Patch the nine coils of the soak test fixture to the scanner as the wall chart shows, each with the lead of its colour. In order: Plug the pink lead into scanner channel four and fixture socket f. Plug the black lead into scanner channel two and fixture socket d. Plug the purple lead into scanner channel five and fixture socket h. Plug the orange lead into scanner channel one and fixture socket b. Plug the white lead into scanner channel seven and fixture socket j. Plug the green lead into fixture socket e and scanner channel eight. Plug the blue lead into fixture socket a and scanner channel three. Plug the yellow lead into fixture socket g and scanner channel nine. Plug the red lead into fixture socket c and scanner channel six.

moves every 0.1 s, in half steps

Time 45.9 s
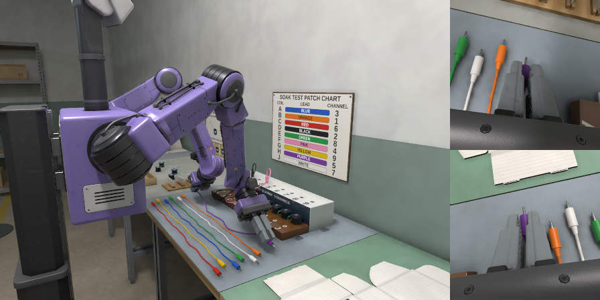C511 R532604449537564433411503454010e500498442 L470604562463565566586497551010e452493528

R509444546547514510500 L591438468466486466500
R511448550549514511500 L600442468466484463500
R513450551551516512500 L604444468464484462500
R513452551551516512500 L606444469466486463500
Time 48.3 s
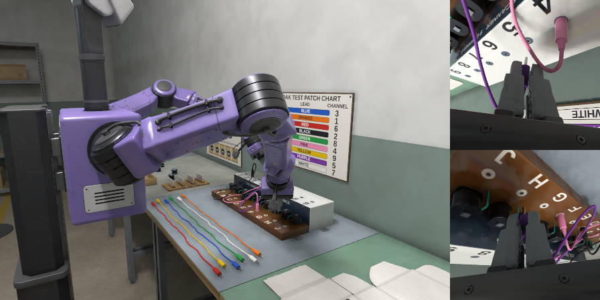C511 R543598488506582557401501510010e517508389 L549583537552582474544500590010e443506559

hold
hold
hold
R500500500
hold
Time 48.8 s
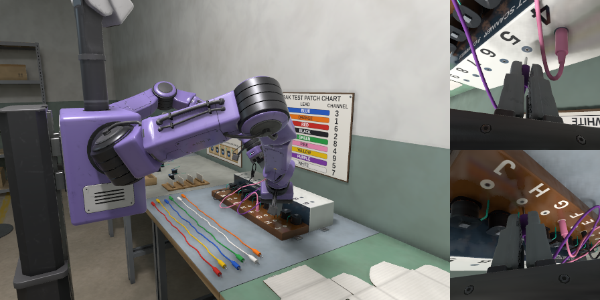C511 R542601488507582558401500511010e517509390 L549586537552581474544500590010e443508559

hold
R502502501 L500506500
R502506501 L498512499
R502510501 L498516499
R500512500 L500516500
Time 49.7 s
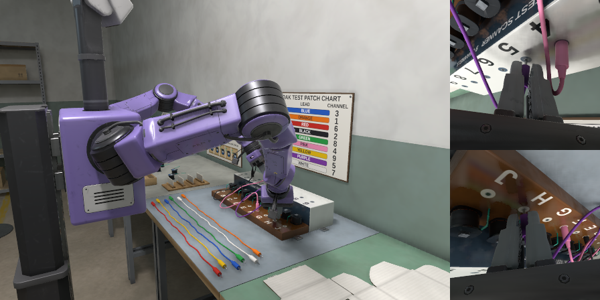C511 R543604488507581558401500511010e518511391 L549589537553581474544500590010e444509559

R500540500 L500542500
R500544500 L500548500
R500542500 L500546500
R500532500 L500540500
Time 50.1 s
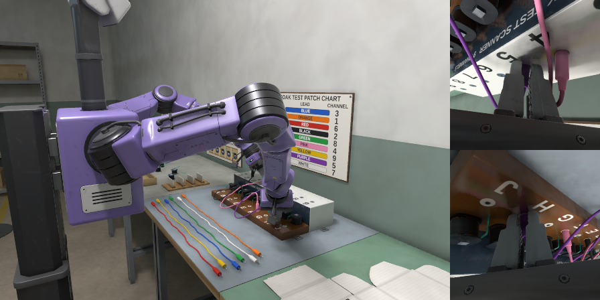C511 R543606488508580560401502511010e519513392 L548592537555579474544499590010e445512560

R501522498 L500522500
R501508498493498505500 L501510498
R501502498 L501504498
R500498500 L500500500
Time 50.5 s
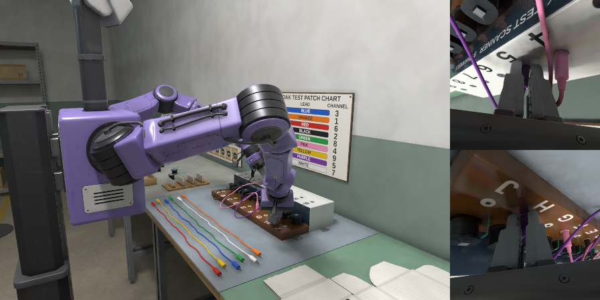C511 R543606488506581559401500511010e519513391 L548592537553580474544500590010e444511560

R500496500 L500498500
hold
hold
hold
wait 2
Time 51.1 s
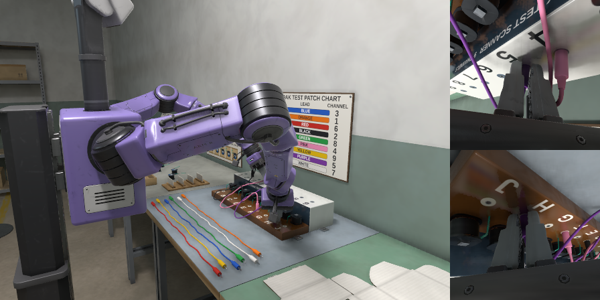C511 R543606488506582557401500510010e518512392 L548592537552581474544500590010e444510559

hold
hold
R500496500501500498514 L500498500500500500514
hold
L500498500
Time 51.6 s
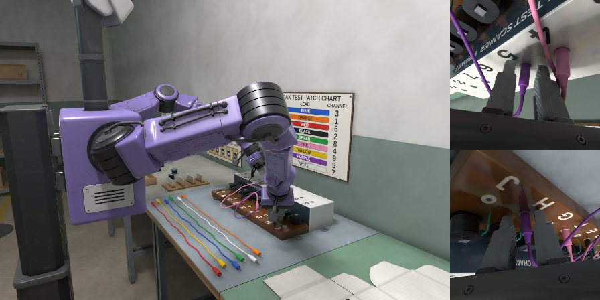C511 R543605488506581558401500511024e518512392 L549591537552581474544500590024e445510559

hold
R499496497 L499494502
R498482495 L495480502
R498460487497498501500 L485460506504500502500
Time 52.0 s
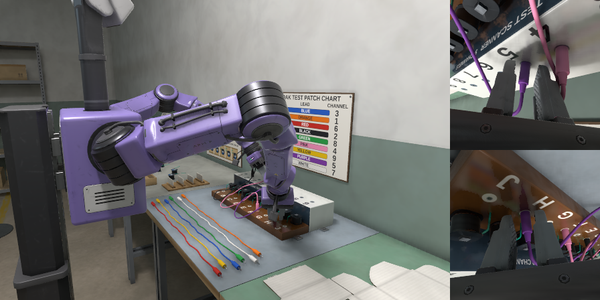C511 R543605488506581558401500511024e518511391 L549591537552581474544500590024e444510559

R494438481491498500500e484470471 L475438509506502506500
R491428475481494497500 L457428515513506514500
R488432468472492494500 L438434521520508522500
R485444465461488492500 L419450526528512529500
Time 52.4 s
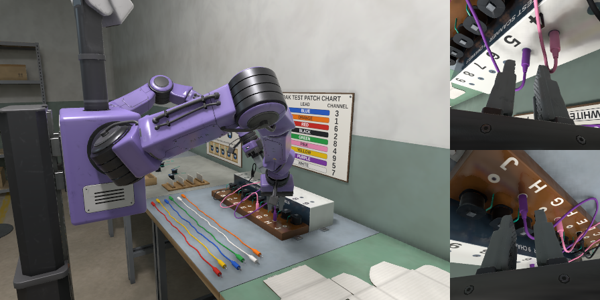C511 R542595485506585552400502508024e515505388 L543581539547585477546498589024e440502559

R483458461455486491500 L406466530532514533500e466438483
R481468460453486490500 L398482533533514536500
R478478456451486489500 L395498533534514537500
R478486456451486489500 L393512533534514537500
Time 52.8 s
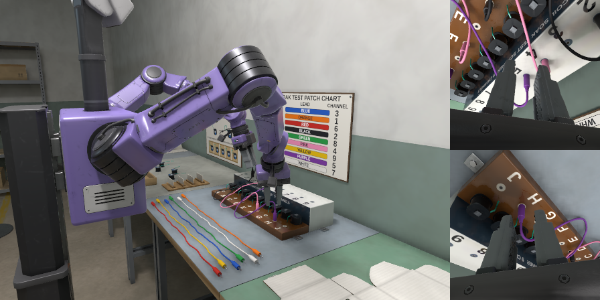C511 R539589478508596528400509499024e511496392 L527577545528596492554491584024e435492556

R478494453450484491500 L396528532534514537500
R479502452450484491500 L396536532533516539500
R477504451450486491500 L396542532533514539500
R477508451451486489508e479472559 L397544530535514540508
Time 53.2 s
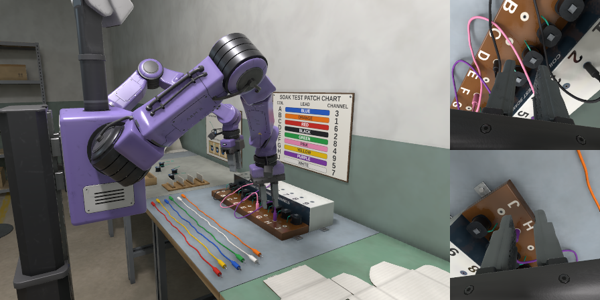C511 R535589471511599503401512488024e508490400 L511582549509599508562488577025e433487552

R477506451451486489500e478476561 L396546532536514538500
R477510451451486489500e479482564 L396544532536516538500
R479512452451486489500e478484570 L396542532534516537500
R478516453450486491500e477490574 L396538532534516537500
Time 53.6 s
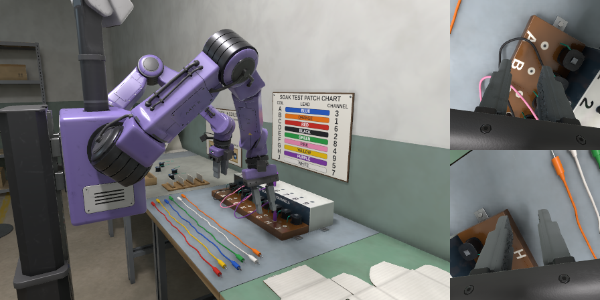C511 R532591463518596479403513477032e504486410 L495589554491596526571487569032e434484546

R477518455450484491500e478496577 L395534533534514537500
R477522455450484491500e479502580 L395528533534514537500
R478524456451484489500 L393526533534514537500
R479524454451486489500 L393524533534514537500e526500457
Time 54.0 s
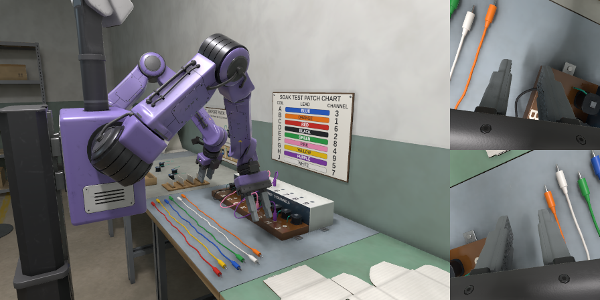C511 R528594456525586456406510466032e501486422 L479594560477587544578490561032e437482540

R478524456451486489500 L393526533534514537500
R479524459451486489500 L396526532533514536500
R480528462453486490500 L402528528533514536500
R484532466455486491500 L419532524532514533500
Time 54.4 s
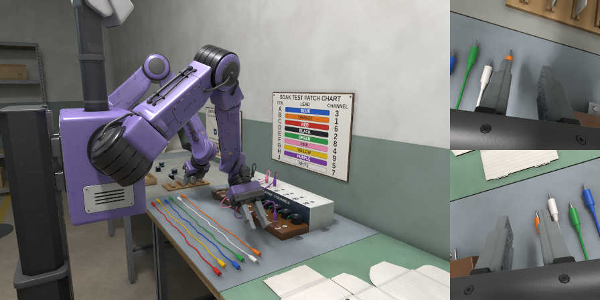C511 R525598450533571438410505457032e497489435 L463598565465571561584495554032e442483533

R488540475461488492500e491556575 L443538517528512532500
R493540484469490494500e504560555 L465540510523510524500
R497536494480492496500e515552531 L484536505514506517500
R499526497e515538515 L495526502509504509500
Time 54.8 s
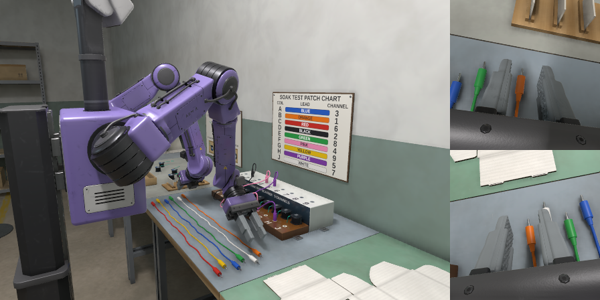C511 R524604447539559429412500452032e496497445 L457604567460559571587500549032e451491525

R498514499e511522506
R498506499498500499500e506510501 L498506499
hold
hold
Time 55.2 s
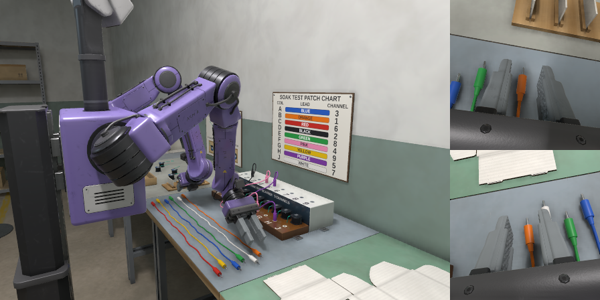C511 R524605447539558428412500452032e498500446 L457605567460557572587500549032e453493525

hold
hold
hold
R500514500500498500487 L500516500500500500487e506514519
R497528501 L500530500e509526533
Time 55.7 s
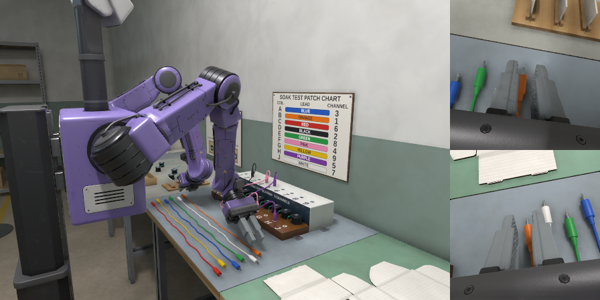C511 R524605447540558428412500452019e498500446 L457605566460557571587500549019e453494525

R497538501 L500540500e514536533
R499538502 L501540503e515534522
R500530500 L499532502
R499522497e513522501 L500522500501500498500
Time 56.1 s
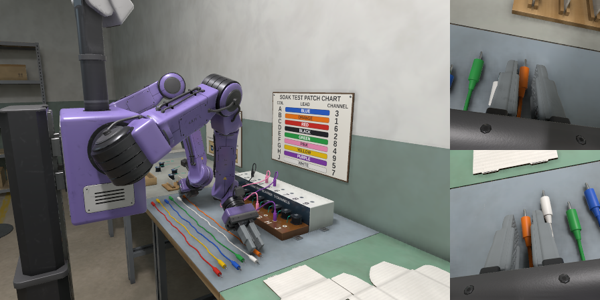C511 R523611447540557428413500451019e499505448 L457611567460557571587500549019e456499529

Re512514495
R500506500
hold
hold
hold
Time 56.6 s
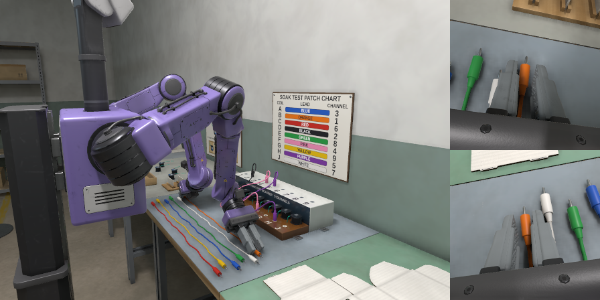C511 R523613447540558429413500451019e500507447 L457613567460557572587500549019e456500529

R498500499500500500481 L498500499500500500481
hold
hold
R500500500 L500500500
R500494500 L501494498
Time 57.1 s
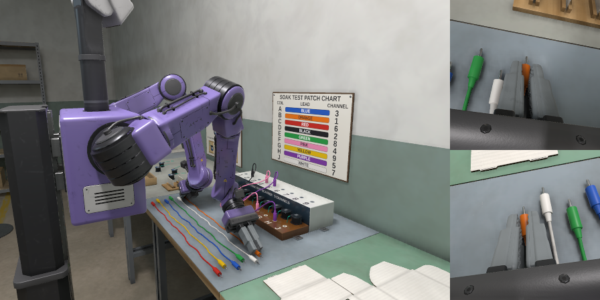C511 R523613447540558429413500451010e500507447 L457613567460557572587500549010e456500529

R498486504 L502486496
R496468511504502500500 L507468495496498495500
R492450523512504502500 L514450492491496491500
R489438544523508504500e496442461 L526436494484492484500
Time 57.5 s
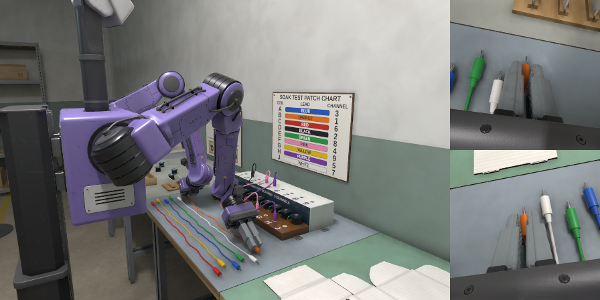C511 R523609448539559429413501451010e499503446 L458609566461559570587499549010e454496529

R484434571533510507500e498440453 L544432499477490476500
R482436595541514509500e502452455 L561434506471488470500
R482442616547514510500 L575440514466486466500
R482446629549516511500 L582444518466486463500e417462576
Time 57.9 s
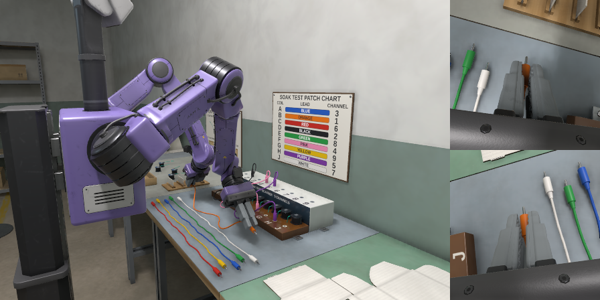C511 R521599461533573440410506458010e499495440 L466599566466573559583494555010e443486537

R480448633551514512500 L585444519466484463500e422476576
R480448633551516512500 L585444519467484461500
R480450633552514510500 L584444521466484463500
R480452633552516510500e505498491 L584446521465486460500
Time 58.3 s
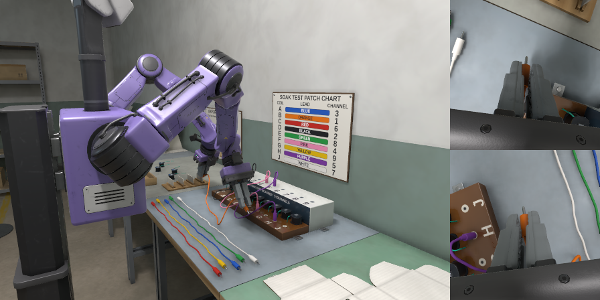C511 R518591481524588459406511468010e499492437 L479590569478588541577489563010e432483548

R480458633552516510500 L584448521464486462500
R478468632551516512500 L584448521465486460500
R480480633551516512500 L584450521466486463500
R479488634551514512500 L581450522466484463500
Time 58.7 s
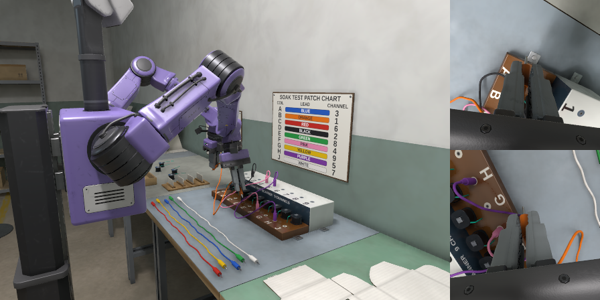C511 R515585502517597483403513479010e499493437 L492582572494597523569487571010e424485557

R479494634552514510500e509530521 L581452522466484463500
R479498634552514510500 L581452524467484461500
R477502633552516510500 L581454522467486461500
R477506633552516510500 L581460522467486461500
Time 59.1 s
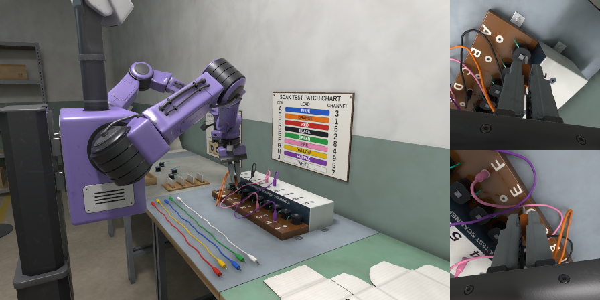C511 R512584520512599505401512489010e500498441 L503576575510599507561488578010e420489564

R477510633552516510500 L581470522464484462500e492554544
R476516631552516510500 L581488522464484462500
R476524626553514511500 L579506523464484462500
R479534609552514510500e501546528 L571526521466486463500
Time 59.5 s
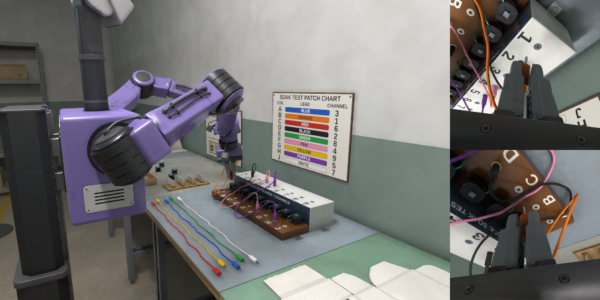C511 R508586543508594533400508501010e499504447 L517572578532594488552493585010e420498570

R486546584550514509500e505540521 L555542516467486464500
R489556553543512510500e504530514 L534554512472488468500
R494564527533508507500e501522510 L516562509479490475500
R495562509522506505500e500518509 L504560505486492483500
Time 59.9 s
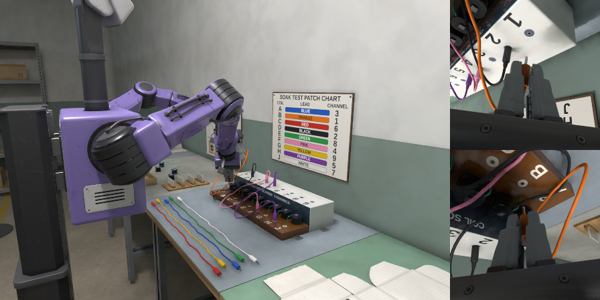C511 R506593554506584554400501509010e500509450 L524579581549584476545499589010e419508576

R496552498 L500550500
R499536497 L500534500497498496500
hold
L499508497
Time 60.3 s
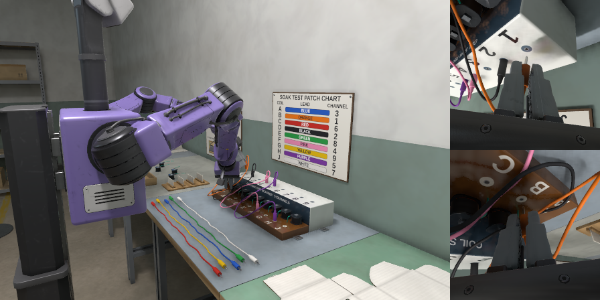C511 R506600554506581558401500511010e500511451 L524586581552581475544500590010e419512578

hold
hold
hold
hold
R501504498 L500504500
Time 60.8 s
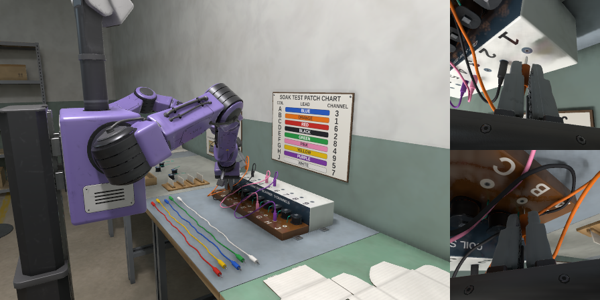C511 R506601554506581558401500511010e500511451 L524586581552581475544500590010e419512578

R501506498 L500508500
R501510498 L500512500
R501512498 L501512498
R498516499 L501516498
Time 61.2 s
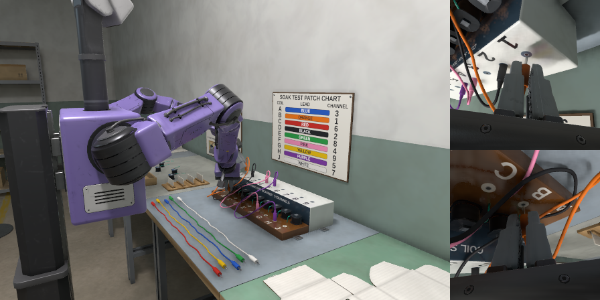C511 R506602554506581558401500511010e500512451 L524588581552581475544500590010e419513578

R498520499 L501520498
R498526499 L500526500
R498532499 L500532500
R500540500 L500542500
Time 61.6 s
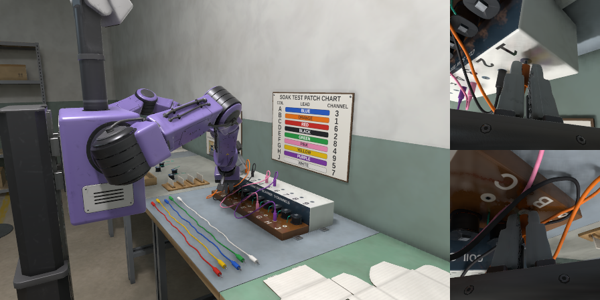C511 R506605554507581559401500511010e499513452 L524590581553581475544499590010e419514578

R500544500 L500546500
R500540500 L499546502
L499542502
R498522499 L500522500
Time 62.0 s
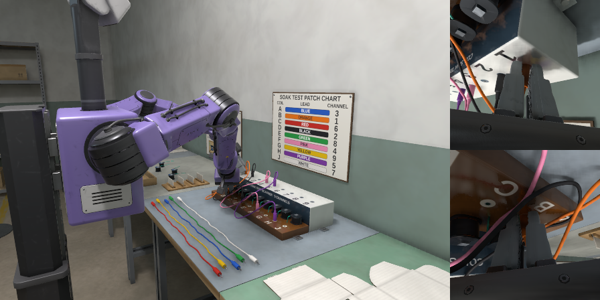C511 R506606554507579561401500511010e499514453 L524592581555579475543498590010e420516578

R498510499 L499508502
R498502499 L499502502
R498498499 L499498502
L500496500
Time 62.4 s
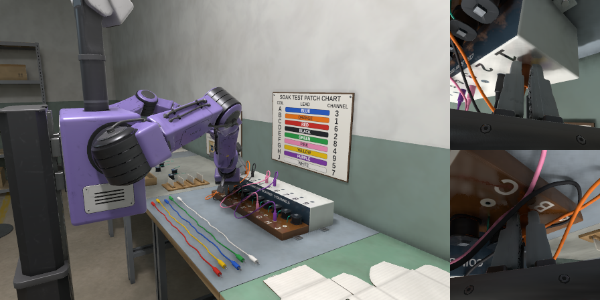C511 R506606554506581559401500511010e499514453 L524592581553581474544500590010e419515578

hold
hold
hold
R499498497498500499514 L500498500500500500514
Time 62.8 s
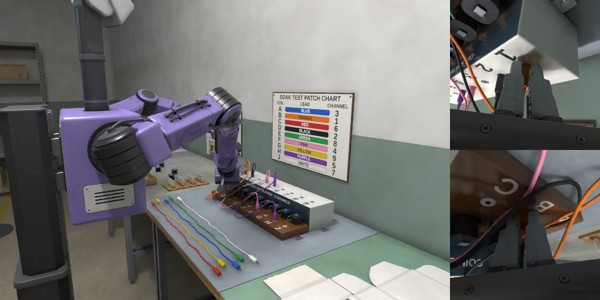C511 R506606554506581558401500511010e499514453 L524592581552581474544500590010e420515578

hold
hold
hold
R501492498 L497494501
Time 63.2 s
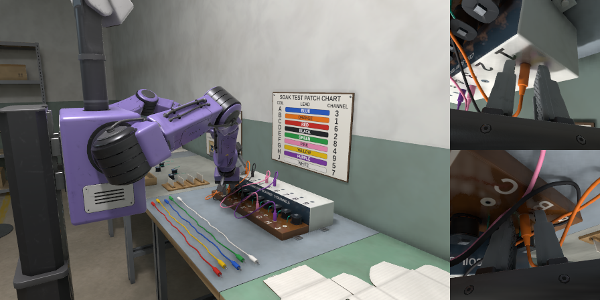C511 R506606554507582557401500511024e499514453 L524591581552581474544500590024e420515578

R500480496 L495480502
R501458487497498501500 L487458502503502504500
R498438474491496500500 L478438502508502507500
R502428451481494497500 L465430497513506514500
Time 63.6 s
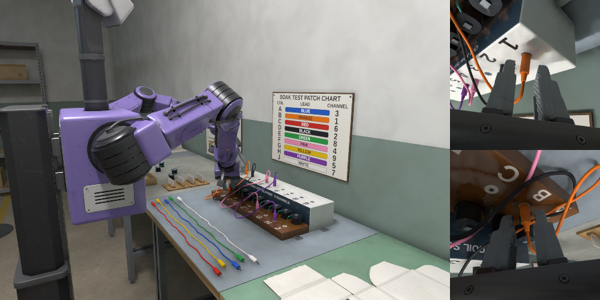C511 R506600552506583556400501510024e499510451 L522585581551583475544499590024e418512578

R506430428472492494500 L451436489520508522500
R510442403461488492500e516448445 L436450483528512529500e479432477
R514454387455486491500e517454443 L426464477532514533500
R517466374452486492500e515458444 L421482473533514536500
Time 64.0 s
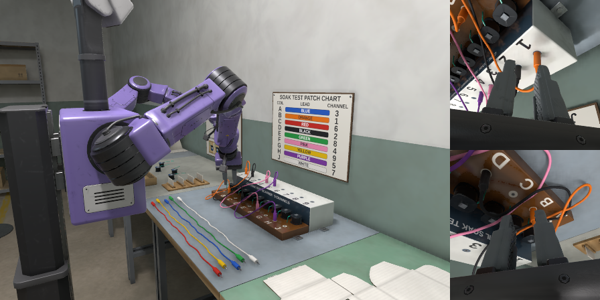C511 R508591537507592539400506503024e502502443 L513577579537591485550494586024e414502574

R518478368450484491500e509460450 L420498472534514537500
R517488365450484491500e503462456 L420514472534514537500
R518496364448484490500e500466463 L420526475534516537500
R520502365449486488500e497468469 L421536473533516539500
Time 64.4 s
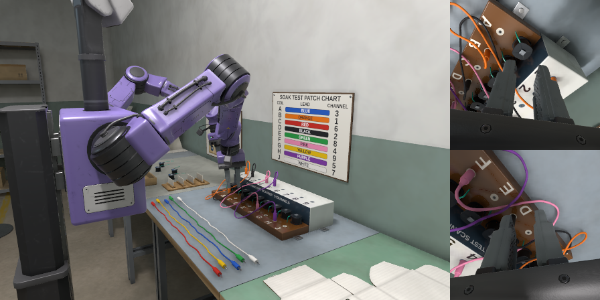C511 R510588517509598516401511493024e503495435 L501579575519598500558489581024e414492569

R520506365448486490500 L423542474533516539500
R520508365448486490508 L424544472534514537508
R521510363448486490500 L424544472534514537500
R519510362450486491500 L424542472534514537500
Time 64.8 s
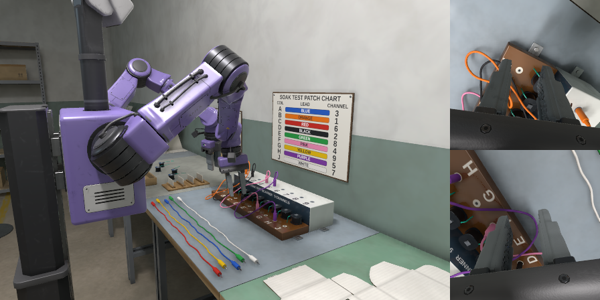C511 R513589497515598491402513482032e502491431 L489586571500598517567487573032e419485561

R519512362451486489500e489480487 L421540473534514537500
R519514362448486490500e490484490 L421536473534514537500
R518520364448486490500e492490498 L420532472534514537500
R520522365448486490500e490492506 L421528470533514536500
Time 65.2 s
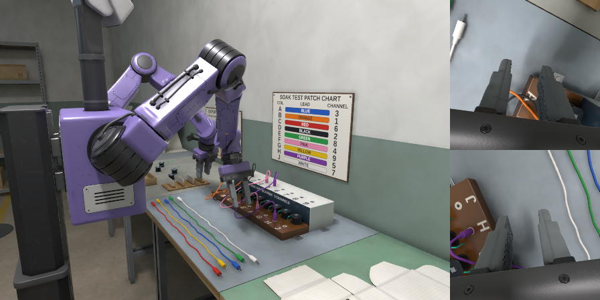C511 R515592476521592467405512472032e500488429 L477591566483592536575488566032e426481551

R519524366449486488500e490496510 L419526469533514536500
R520524365449484488500 L418526471533514536500
R519524366449484488500 L416526470533516536500
R518526371450486491500 L420526472534516537500e568518421
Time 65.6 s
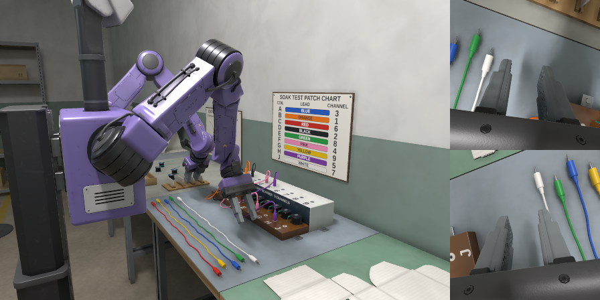C511 R518596455530579447408508461032e498487430 L464596562471580553581492557032e435480539

R516528379450486491500 L426528473534516537500
R512532399453486490500e499532547 L439534478532514533500
R511538426457488490500e498544558 L457542483527512531500
R506540455467490493500 L472542489521508523500
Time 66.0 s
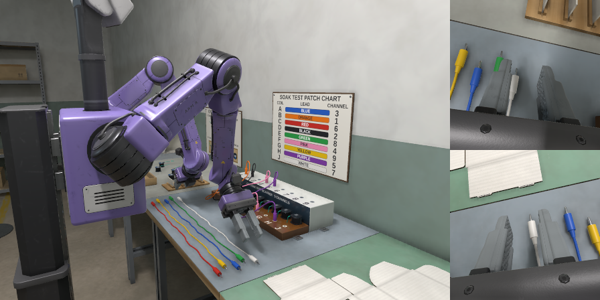C511 R520601440537563432411502454032e498491437 L455601559462563568586498550032e447486527

R503536479478494495500 L485538494514506517500e547552478
R499526493 L494526499e527536497
Le513520505
R500506500 L500506500502500501500
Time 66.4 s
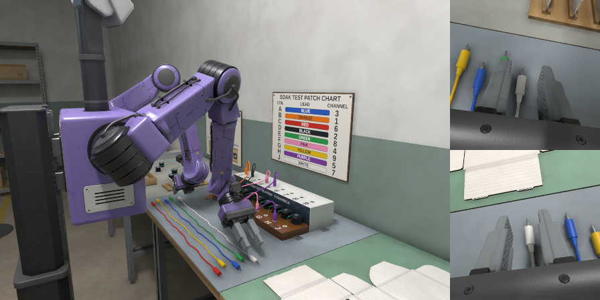C511 R520605439539557428412500452032e498497443 L454605558460558571587500548032e453492524

hold
hold
hold
hold
R497514501500498500487 L498514499500500500487e507512508
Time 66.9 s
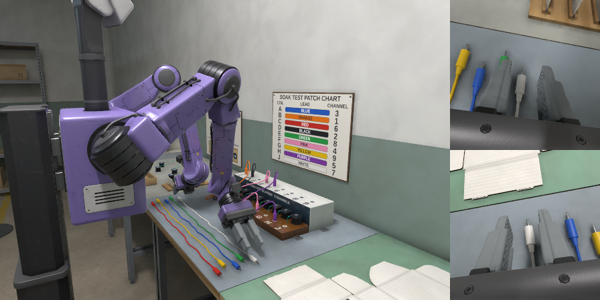C511 R521605438539557428412500452032e498497443 L454605558460557572587500549032e453493524

R497530501 L498528499e512526520
R498540499 L498538499e517536528
R500540500 L500540500e515536531
R500532500 L500532500e512528520
